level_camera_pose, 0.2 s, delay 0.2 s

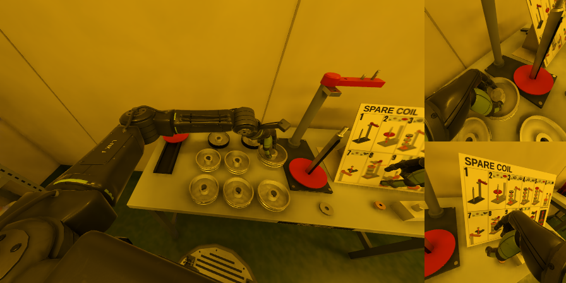R 536 381 229, -21 91 35, 71 -10 70, 29, tips 15 16 124, 15 77 126, 6 43 74, -10 41 66, -22 40 59. L 229 420 357, 35 90 -25, -58 0 -82, 16, tips 15 -26 124, 16 -71 125, 7 -45 63, -10 -42 56, -22 -41 51. Base. Head 17 45. Camera 515, 0 71 70, 100 0 0
R634595307479591535571490570029t500500500i500500500m500500500r500500500l500500500 L557605339535590475442500418016t500500500i500500500m500500500r500500500l500500500 B500500500 E500500

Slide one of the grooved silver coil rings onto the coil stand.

Rm500500499 L562582336539590483461500408001t503479494i502521494l501500500
